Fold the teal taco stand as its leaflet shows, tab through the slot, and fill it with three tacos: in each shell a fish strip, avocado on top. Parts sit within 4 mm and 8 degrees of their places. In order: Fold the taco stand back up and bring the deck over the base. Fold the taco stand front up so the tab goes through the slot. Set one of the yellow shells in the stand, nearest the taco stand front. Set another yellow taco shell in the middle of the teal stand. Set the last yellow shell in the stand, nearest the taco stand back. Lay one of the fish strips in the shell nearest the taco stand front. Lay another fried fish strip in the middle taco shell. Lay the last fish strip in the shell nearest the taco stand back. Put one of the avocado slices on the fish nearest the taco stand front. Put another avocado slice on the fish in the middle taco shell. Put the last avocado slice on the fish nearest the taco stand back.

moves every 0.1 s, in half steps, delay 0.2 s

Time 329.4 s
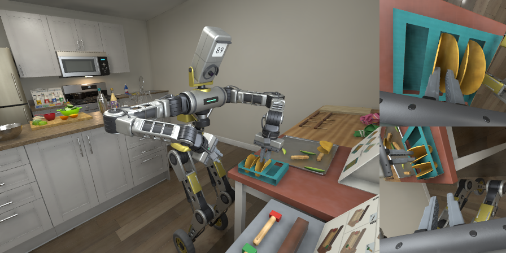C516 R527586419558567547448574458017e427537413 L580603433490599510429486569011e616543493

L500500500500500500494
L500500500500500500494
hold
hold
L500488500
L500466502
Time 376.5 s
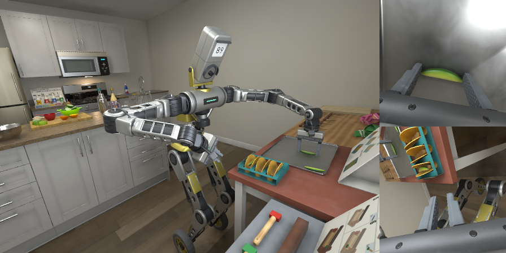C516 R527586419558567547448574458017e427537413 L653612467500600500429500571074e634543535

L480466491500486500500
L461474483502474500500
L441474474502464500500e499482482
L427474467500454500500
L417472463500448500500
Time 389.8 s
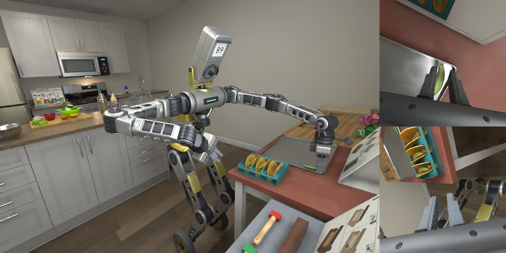C516 R527586419558567547448574458017e427537413 L639611425500600499443499418022e616545493

hold
L500510508
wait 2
L500500500500500500500
hold
L502502500500500500497
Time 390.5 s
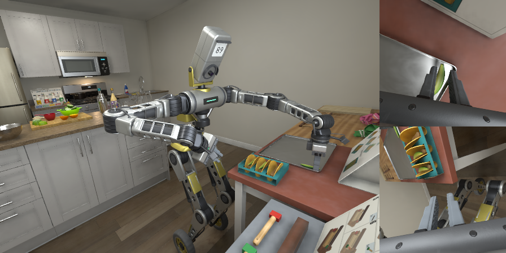C516 R527586419558567547448574458017e427537413 L638611428500600498443499418022e620545498

hold
L500500500500500500497
hold
hold
hold
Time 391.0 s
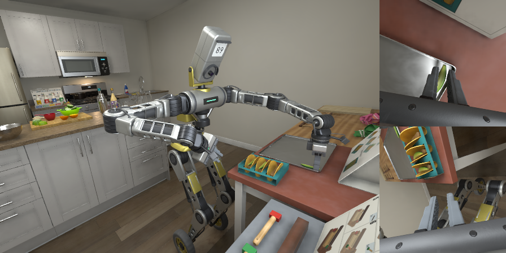C516 R527586419558567547448574458017e427537413 L638611428500600498443498418016e620545498

L500500500500500500517
hold
hold
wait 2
L500494504504500500500
L500486508
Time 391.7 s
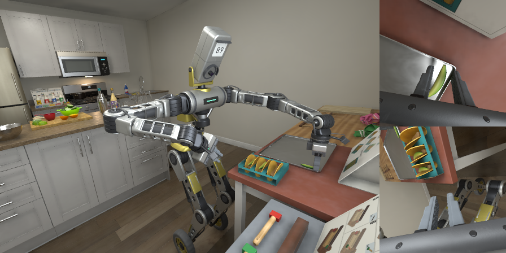C516 R527586419558567547448574458017e427537413 L638611428500600498442498418033e620545498

L500478506
L502476502
L500482500
hold
hold
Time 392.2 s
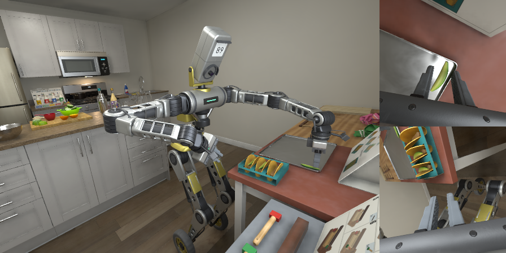C516 R527586419558567547448574458017e427537413 L638607429500600500442500418033e621543498

hold
L500496500500506500540
L498492500500514500540
L498494502500524500540
L496498502500536500500
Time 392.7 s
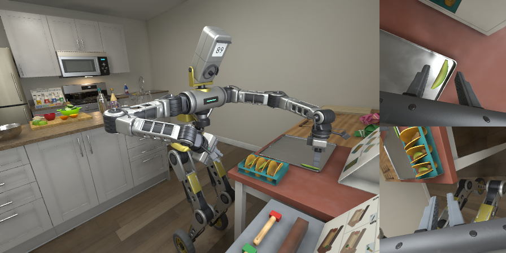C516 R527586419558567547448574458017e427537413 L638605429500600500440500420062e621542498

L494498502500548500500
L494496504500556500500
L494496506500558500500
L494498504500560500500
L494498504500562500500
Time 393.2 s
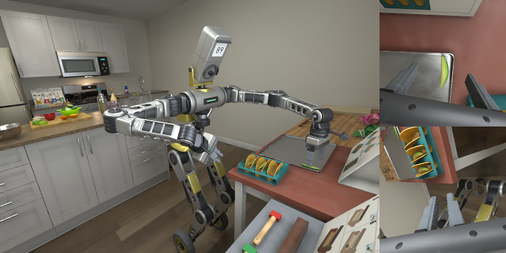C516 R527586419558567547448574458017e427537413 L637604430500600500412500452086e622542500

L492498504500562500500
L494496504500560500500
L494496504500560500500
L494498506500560500500
L494498506500558500500
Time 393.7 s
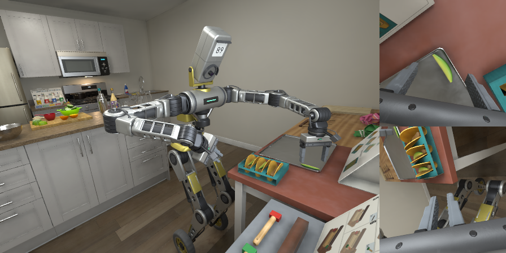C516 R527586419558567547448574458017e427537413 L635603431500600500400500508086e623541502

L494498504500550500500
L494498502500540500500
L498498502500528500500
L498500502500518500500
L498500500
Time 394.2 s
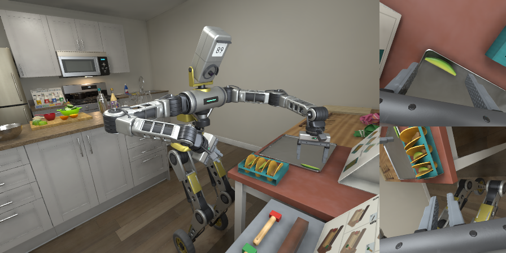C516 R527586419558567547448574458017e427537413 L633603432500600500415500552086e624541503

L500500500500502500500
hold
hold
L500504498500508500500
L500510498502516500500
L500516498502524500500
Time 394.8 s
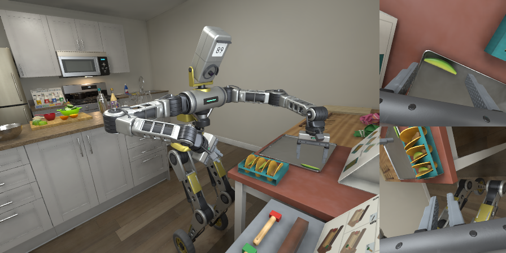C516 R527586419558567547448574458017e427537413 L633603432500600500418500557086e624541504

L502520498500528500500
L502528498500522500500
L500532498500512500500
L500528500500506500500
L500522500
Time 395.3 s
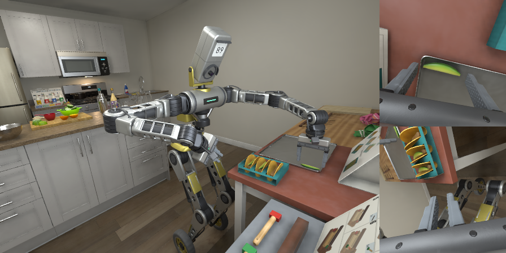C516 R527586419558567547448574458017e427537413 L634607432500600500431500573086e623543502

L500512500
hold
hold
L500512502502500502497
hold
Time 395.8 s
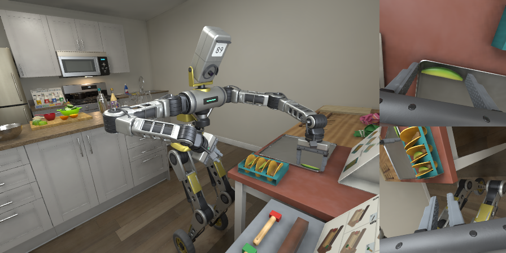C516 R527586419558567547448574458017e427537413 L634611431501600499433501574086e623545502

hold
hold
hold
L498510502504500502497
hold
L496510504504500504497
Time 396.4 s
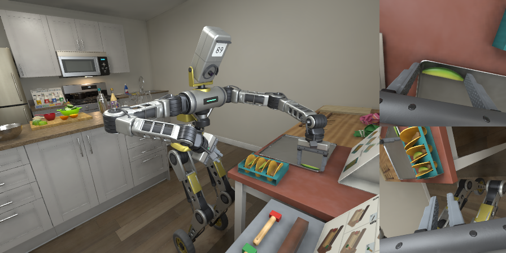C516 R527586419558567547448574458017e427537413 L634611431501600499433502574083e623545502

hold
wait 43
L496508504
L496492504502498502500
L496472504502496502500
L500454502502484502497
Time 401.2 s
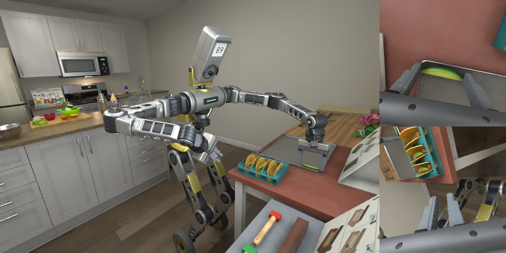C516 R527586419558567547448574458017e427537413 L634611431501600499433501574077e623545502

L500450500502470502496
L496444500500456500500
L490442498500444500497
L466460495500438500500
L438484490500434500497
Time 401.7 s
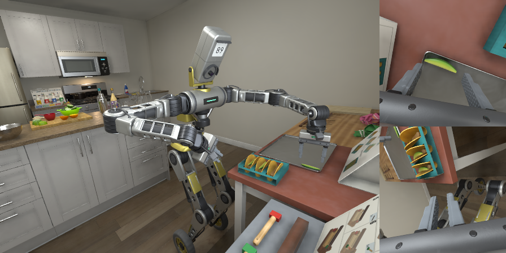C516 R527586419558567547448574458017e427537413 L633599431500600500419500558073e624539503

L424496489500432500500
L421500487500432500497
L421502487500432500500
L420502489502434500497
L420502489500434500500
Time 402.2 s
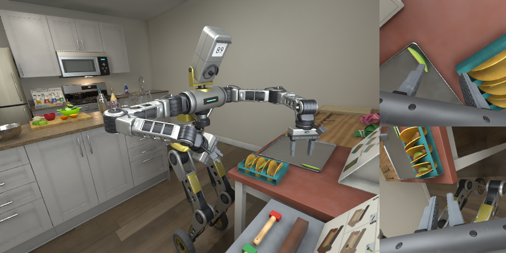C516 R527586419558567547448574458017e427537413 L617594429500600500400500500064e623537501

L424502489500434500497e481494475
L434500490500440502500
L444500490500450502497
L458500493500464500500
L474500497500478500497
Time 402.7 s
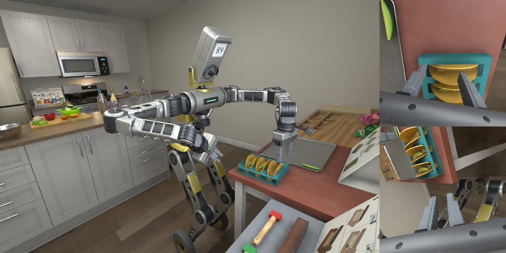C516 R527586419558567547448574458017e427537413 L596594425500600500418500442058e618536494

L488500498500490500500
L496500498500498500497
L500502500500500500500
L502500500500500500497
hold
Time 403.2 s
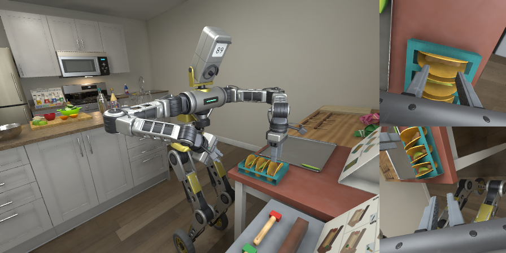C516 R527586419558567547448574458017e427537413 L590594424500600500431500428048e615536491

L500500500500500500497
hold
L500500500500500500497
L500500500
L500500500500500500497
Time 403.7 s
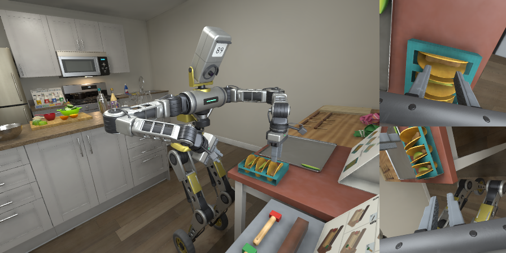C516 R527586419558567547448574458017e427537413 L590594424500600500431500428043e615536491

hold
L500500500500500500497
hold
L500500500500500500497
hold
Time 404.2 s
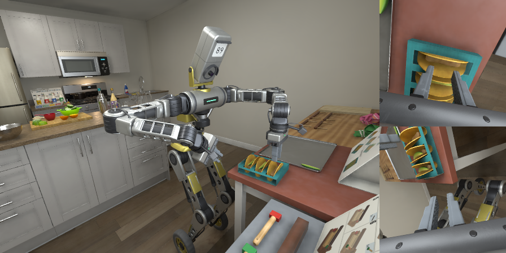C516 R527586419558567547448574458017e427537413 L590594424500600500431500428034e615536491

L500500500500500500497
hold
L500500500500500500497
hold
L500500500500500500497
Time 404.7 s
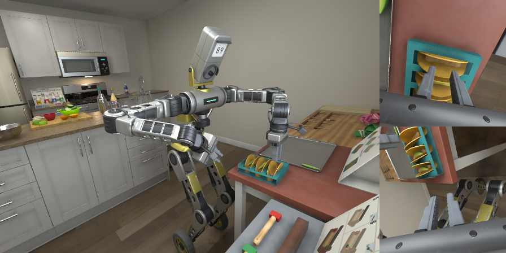C516 R527586419558567547448574458017e427537413 L590594424500600500431500428028e615536491

hold
L500500500500500500497
hold
L500500500500500500497
hold
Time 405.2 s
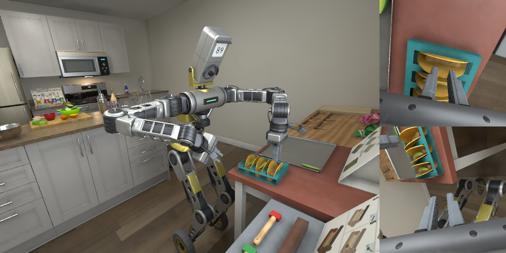C516 R527586419558567547448574458017e427537413 L590594424500600500431500428019e615536491

L500500500500500500497
hold
L500500500500500500497
hold
L500500500500500500497
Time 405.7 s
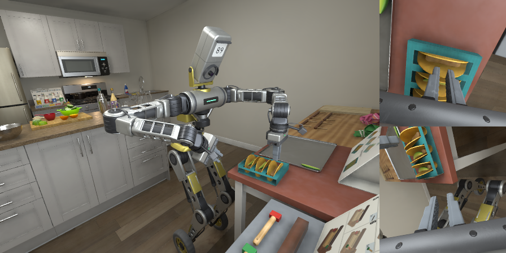C516 R527586419558567547448574458017e427537413 L590594424500600500431500428013e615536491

hold
L500500500500500500527
L512498506
L531494515500502500500
L555494528
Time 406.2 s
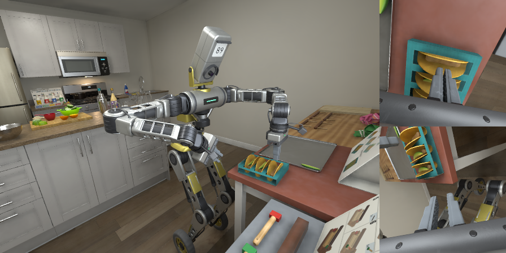C516 R527586419558567547448574458017e427537413 L590594424500600500431500428006e615536491

L579498539500502500500
L594500547500504500500
L596502549500504500500
L590518547500504500500
L583540541
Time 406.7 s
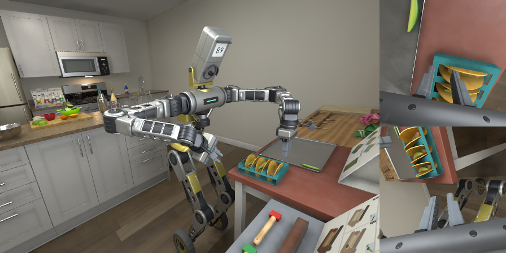C516 R527586419558567547448574458017e427537413 L604593431500600500430500429030e624536503

L567548534500502500500
L549542524500502500500
L526526513500502500500
L510510506
L502502500
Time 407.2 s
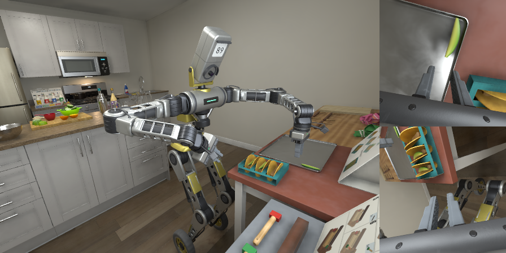C516 R527586419558567547448574458017e427537413 L626601443500600500427500431030e630540515

hold
hold
L498508498
L498522494
L498530494
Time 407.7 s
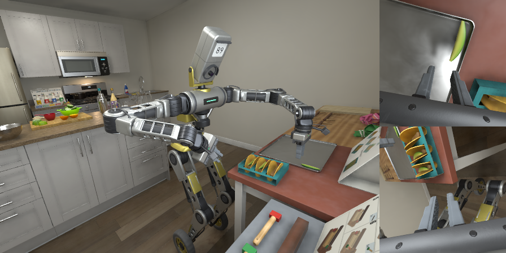C516 R527586419558567547448574458017e427537413 L628604444500600500427500432030e630541516

L498528496
L500524498
L504520496
L506512494
L506506490500502500500
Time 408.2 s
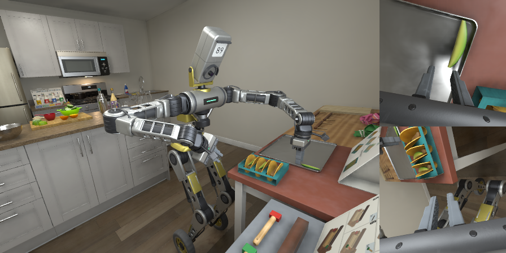C516 R527586419558567547448574458017e427537413 L628611443500600500427500432030e629544514

L508500490500508500500
L512500492500516500500
L514500496500520500500
L514500496500520500500
L514500496498518498500
